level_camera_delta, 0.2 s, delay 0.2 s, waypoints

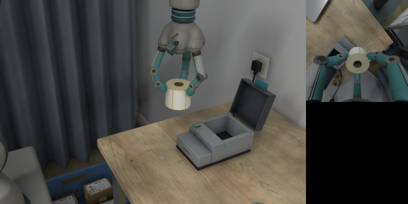R 74 434 828, -1 100 -2, -66 1 75, 64, tips 0 -40 178, 37 21 178, -37 22 178. Camera 668, 0 51 86, 100 0 0

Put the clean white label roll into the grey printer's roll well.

R620540510498470502486t500524490i470482485m531481484
